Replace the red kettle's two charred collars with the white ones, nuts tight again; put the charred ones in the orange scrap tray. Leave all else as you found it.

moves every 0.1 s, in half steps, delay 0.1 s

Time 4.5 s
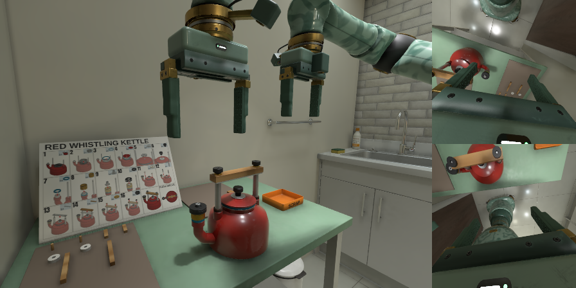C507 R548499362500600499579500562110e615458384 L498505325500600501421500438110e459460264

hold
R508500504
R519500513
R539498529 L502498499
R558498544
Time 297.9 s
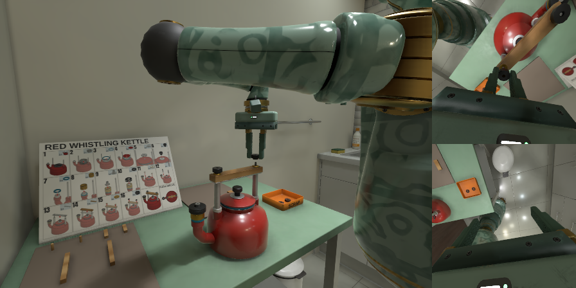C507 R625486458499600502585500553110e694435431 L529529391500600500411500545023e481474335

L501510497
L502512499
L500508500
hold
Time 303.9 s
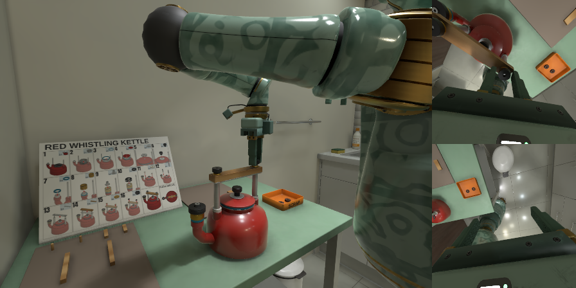C507 R625486458499600502585500553110e694435431 L529532391501600500534500594033e482469335

L502500499501388502496
L502500499498386501500
L500498500500394500496e497512499
L500498500500432500500
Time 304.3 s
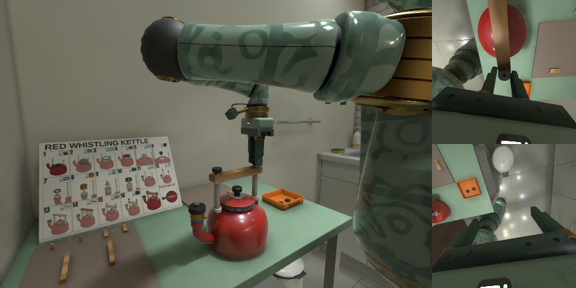C507 R625486458499600502585500553110e694435431 L529532390500600500463500593029e482472335

L499500498500474500496
hold
L500500500500500500496
L500500500500508500505
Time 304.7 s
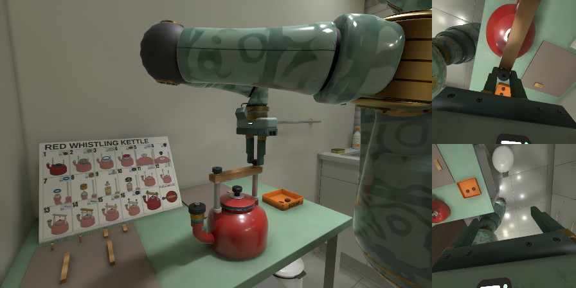C507 R625486458499600502585500553110e694435431 L529532391501600500437500577025e481473335

L500500500500546500500
L499500498500588500500
L499500498500610500500
L499500498500614500500
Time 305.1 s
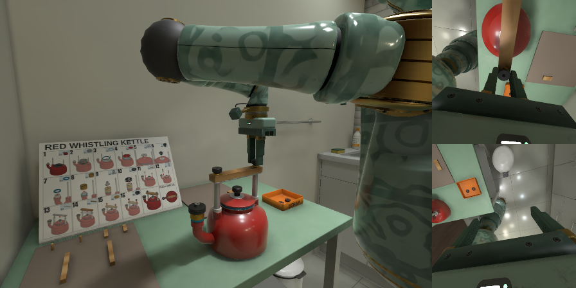C507 R625486458499600502585500553110e694435431 L529532391501600500474500597025e482471335

L499500498500614500500e504478501
L501500497500614500500
L501500497499614498500
L499500498499616498500
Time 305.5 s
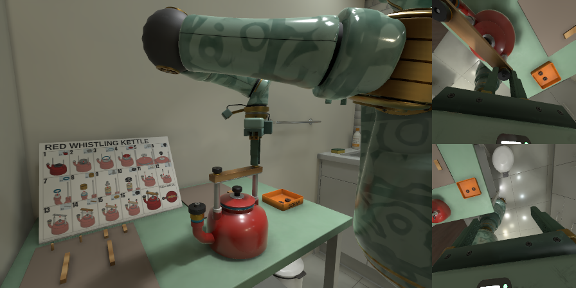C507 R625486458499600502585500553110e694435431 L529532391500600500554500584025e482467335

L499500498500614500500
L499500498500614500500
L499500498499616498500e504480499
L499500498499614498500
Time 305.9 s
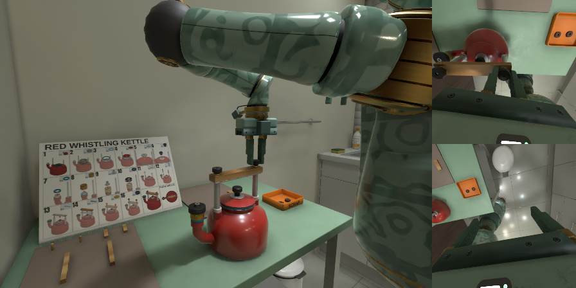C507 R625486458499600502585500553110e694435431 L529532391500600500599500517025e483463336

L499500498500614500500
L497500499500614500500
L497500499499614498500
L497500499499614498500
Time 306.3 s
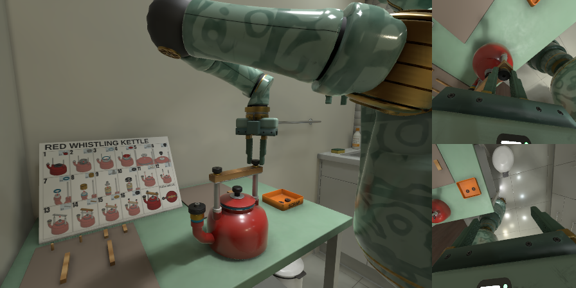C507 R625486458499600502585500553110e694435431 L529532391499600500579500438025e484461336

L497500499499614498500e506482500
L497500499499614498500
L497500499499614498500
L497500499500614500500
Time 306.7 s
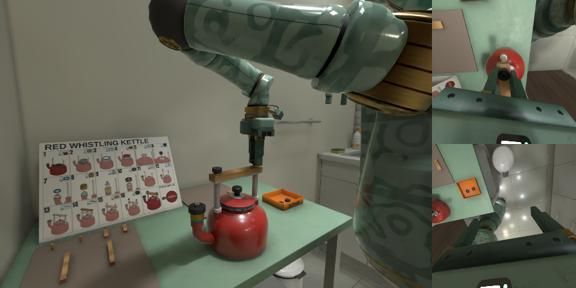C507 R625486458499600502585500553110e694435431 L529532391500600500507500400025e485458336

L497500499500614500500
L497500499500614500500
L499500498500614500500
L499500498500614500500e504488501
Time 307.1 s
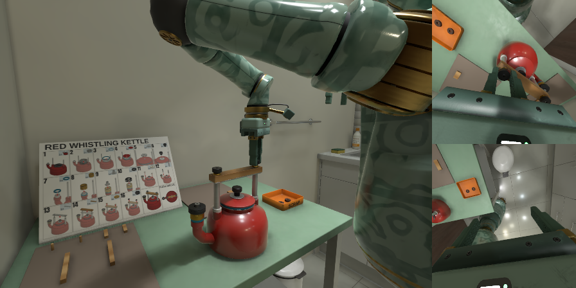C507 R625486458499600502585500553110e694435431 L529532391500600500431500427025e486456336

L499500498499614498500
L499500498499606498500
L499500498500570500500
hold
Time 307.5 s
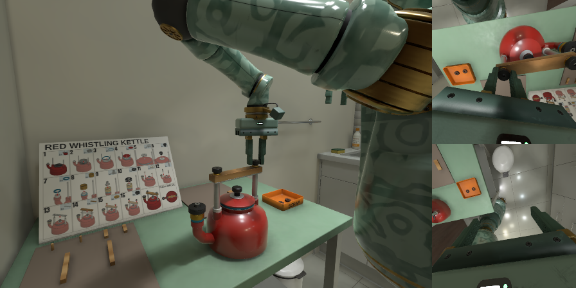C507 R625486458499600502585500553110e694435431 L529532391500600500401500489025e486454336

L499500498500504500500
hold
hold
L499500498500454500510
L499500498500408500508e497504497
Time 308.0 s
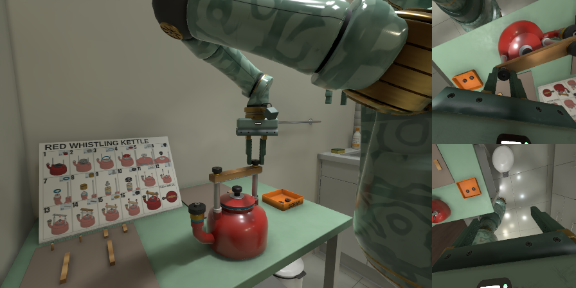C507 R625486458499600502585500553110e694435431 L529532391500600500400500498025e486454336

L500500500500388500500
L500500500501386502500
L500500500501384502500
L500498500500386500500
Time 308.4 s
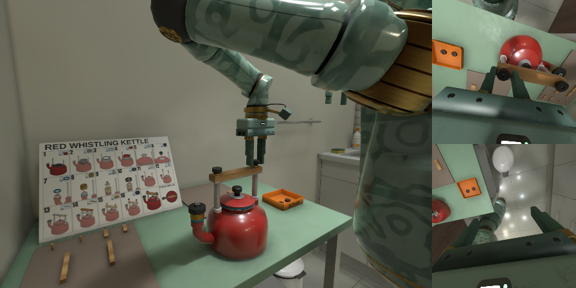C507 R625486458499600502585500553110e694435431 L528532391500600500425500434033e486455336

L500498500500386500500
L499500498501386502500e497504499
L502500499501386502500
L502500499500386500500
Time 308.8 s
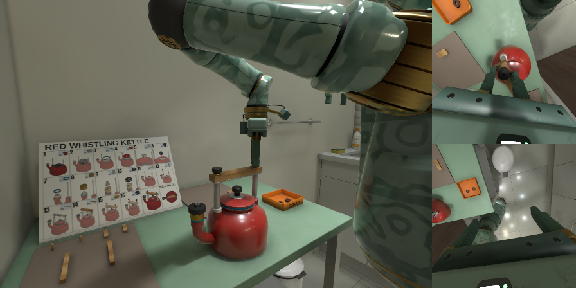C507 R625486458499600502585500553110e694435431 L528532390499600500509500400033e485458336

L502500499500386500500
L499498498501386502500
L499498498501386502500
L502500499500386500500
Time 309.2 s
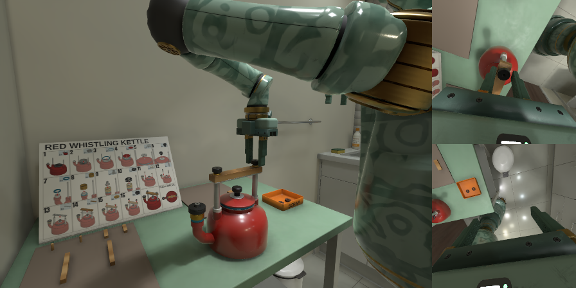C507 R625486458499600502585500553110e694435431 L528532390500600499580500439033e484461336

L500500500500386500500
L500500500501386502500
L499500498501384502500e497510499
L502500499501386502500
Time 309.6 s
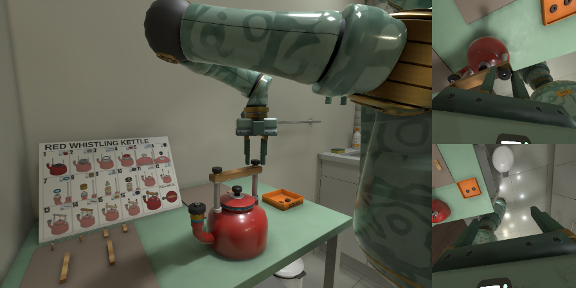C507 R625486458499600502585500553110e694435431 L528532391500600500598500518033e483464335

L502498499500386500500
L500498500500386500500
L500500500500386500500
L499500498500386500500
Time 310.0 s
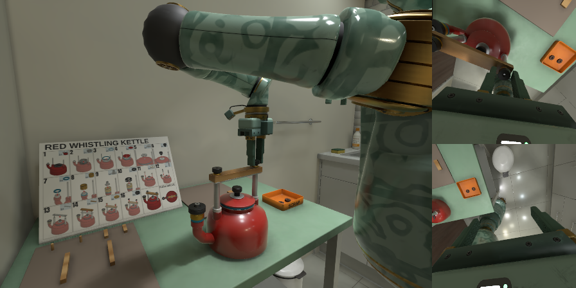C507 R625486458499600502585500553110e694435431 L529532391500600500561500579033e482467335

L500500500500386500500e497510499
L502500499498386501496
L502500499498386501500
L500500500501394502496
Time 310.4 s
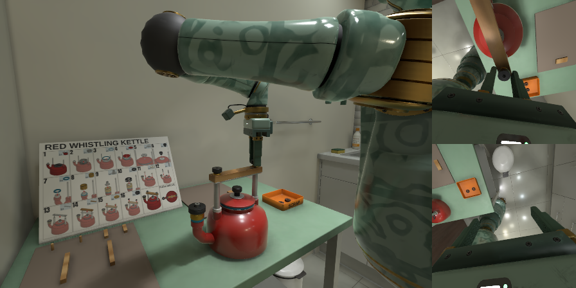C507 R625486458499600502585500553110e694435431 L529532390501600500473500596029e482471335

L500498500501432502500
L499498498500474500496
hold
L501500497500500500496
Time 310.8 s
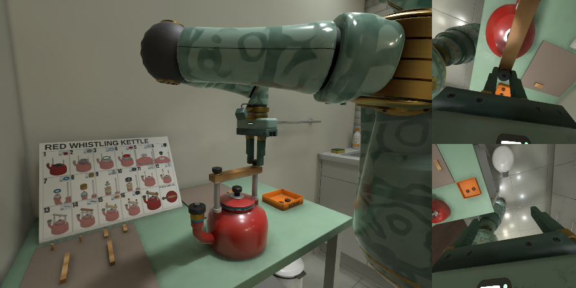C507 R625486458499600502585500553110e694435431 L528532391500600500437500577025e481473335

hold
L501500497500500500505
L501500497500508500500
L501500497500546500500
L501500497500588500500
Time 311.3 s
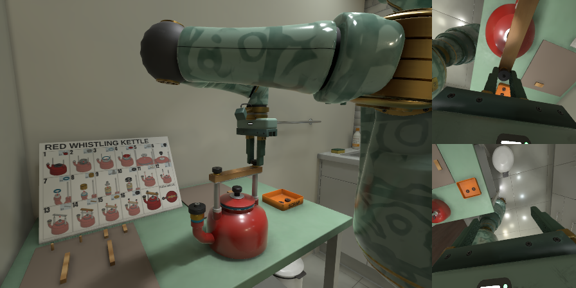C507 R625486458499600502585500553110e694435431 L529532391500600500447500585024e481472335

L501500497500610500500
L501500497499616498500
L501500497499618498500
L499500498500616500500e504478501
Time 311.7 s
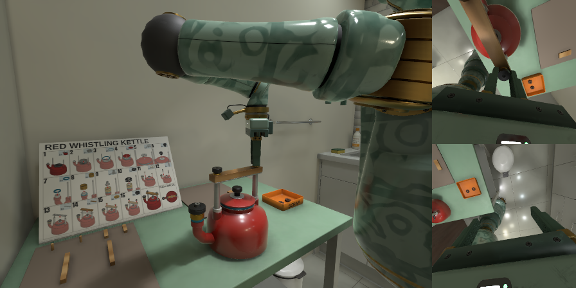C507 R625486458499600502585500553110e694435431 L529532391501600500526500597024e482469335

L499500498500614500500
L499500498500614500500
L499500498500616500500
L499500498500614500500
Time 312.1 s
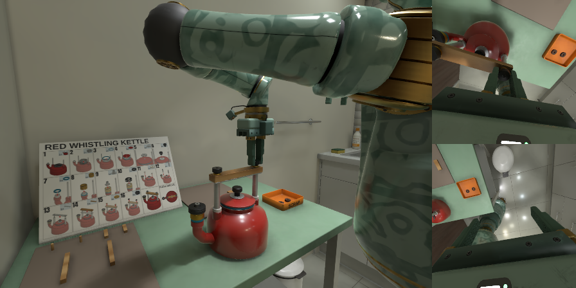C507 R625486458499600502585500553110e694435431 L529532391500600500589500546024e483465336

L499500496500614500500
L499500496500616500500e507480502
L499500498500616500500
L497500499499616498500
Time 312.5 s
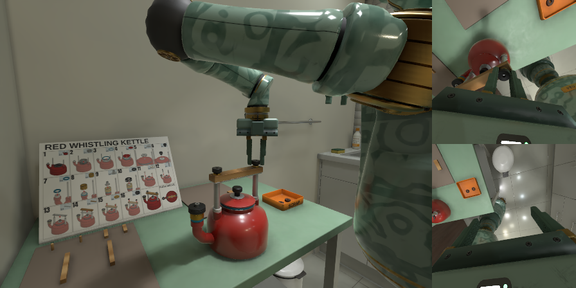C507 R625486458499600502585500553110e694435431 L529532391500600500594500465024e484462336

L497500499499614498500
L497500499500614500500
L497500499500614500500
L497500499500614500500e506482500
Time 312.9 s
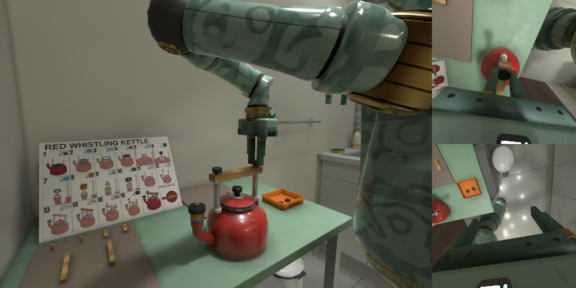C507 R625486458499600502585500553110e694435431 L529532390499600500538500407024e485459336

L497500499499614498500
L497500499499614498500
L498500501499614498500
L498500501500614500500
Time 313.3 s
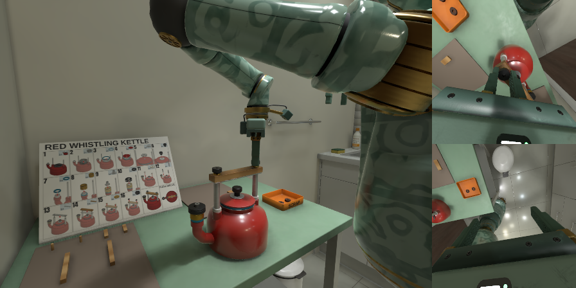C507 R625486458499600502585500553110e694435431 L529532391500600500456500410024e486457336

L499500498500614500500
L499500498500614500500e507484502
L499500498500614500500
L499500498499608498500
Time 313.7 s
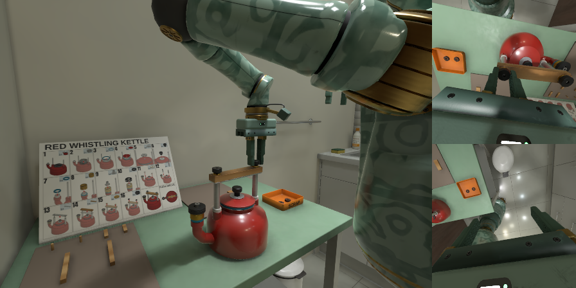C507 R625486458499600502585500553110e694435431 L529532391500600500404500471023e487454336

L499500498499568498500
L499500498500526500500
hold
hold
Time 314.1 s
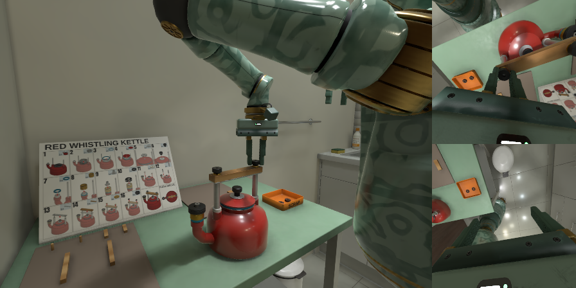C507 R625486458499600502585500553110e694435431 L529532391500600500400500502023e487453336

L499500498500454500510
L499500498500408500500
L500500500500386500500
L500500500501386502500
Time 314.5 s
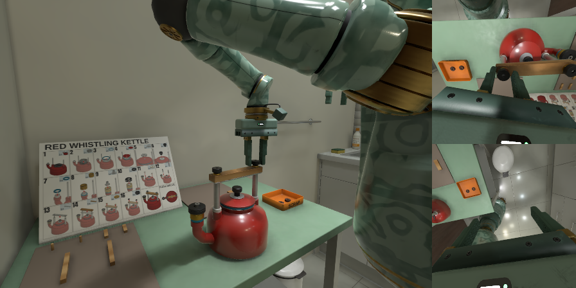C507 R625486458499600502585500553110e694435431 L529533390500600500413500451033e486455336

L500498500501386502500
L500498500500386500500e497506499
L500500500500384500500
L499500498501386502500
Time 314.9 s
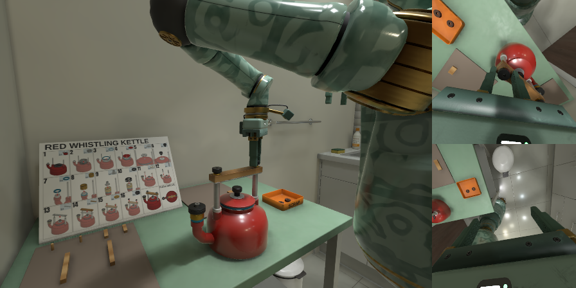C507 R625486458499600502585500553110e694435431 L528532391500600500477500403033e485457336

L501500497501384502500
L502500499501386502500
L500500500500386500500
L500498500500386500500
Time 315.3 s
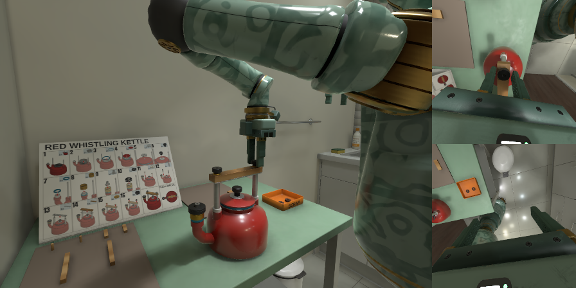C507 R625486458499600502585500553110e694435431 L528533391500600500557500418033e484460336

L501500497500386500500e497508499
L500500500501388502500
L500500500501388502500
L500498500501384502500
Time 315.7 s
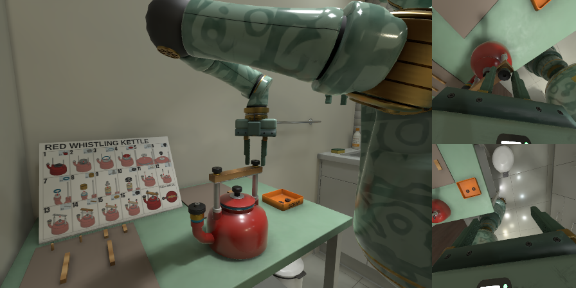C507 R625486458499600502585500553110e694435431 L528533391500600499599500487033e484462336

L502498499500386500500
L501500497500386500500
L499500498501386502500
L500500500501386502500
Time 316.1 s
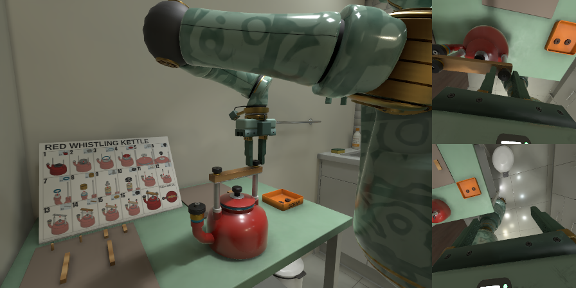C507 R625486458499600502585500553110e694435431 L528532390500600500576500565033e483466335

L500500500500386500500e497512499
L500500500500384500500
L502498499500386500500
L502498499498386501496
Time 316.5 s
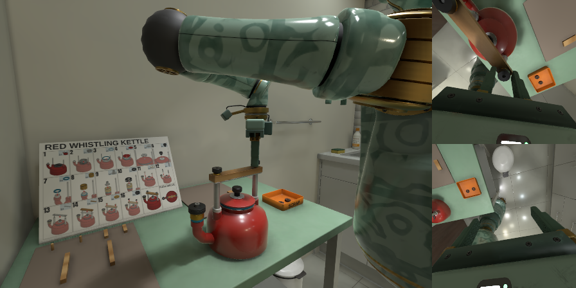C507 R625486458499600502585500553110e694435431 L529532391501600500504500600033e482469335

L500500500498386501500
L500500500500394500496
L501500497500432500500
L500500500500474500496
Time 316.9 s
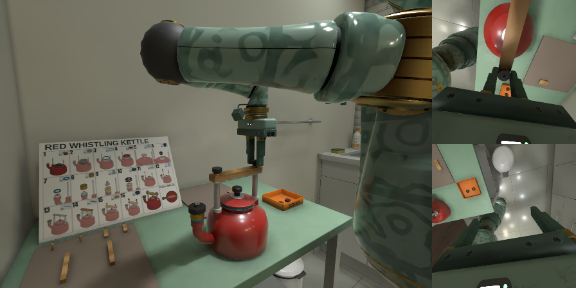C507 R625486458499600502585500553110e694435431 L529532391501600500438500579026e481473335

hold
L500500500500500500496
L500500500500502500505
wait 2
L500500500500546500500
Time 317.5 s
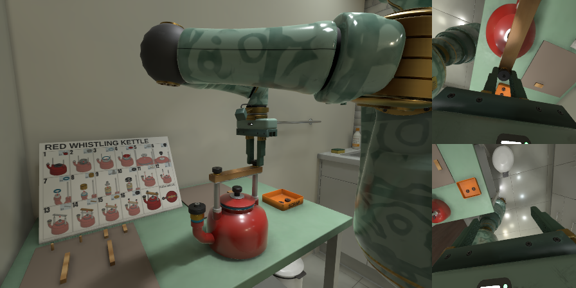C507 R625486458499600502585500553110e694435431 L529532391501600500437500578025e481473335

L500500500500592500500e502476499
L500500500500612500500
L501500497500614500500
L501500497500614500500
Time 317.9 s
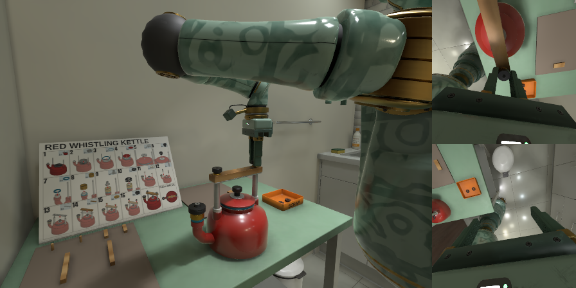C507 R625486458499600502585500553110e694435431 L529532391500600500505500600025e482469335

L501500497500614500500
L501500497500614500500
L501500497499616498500
L499500498499616498500
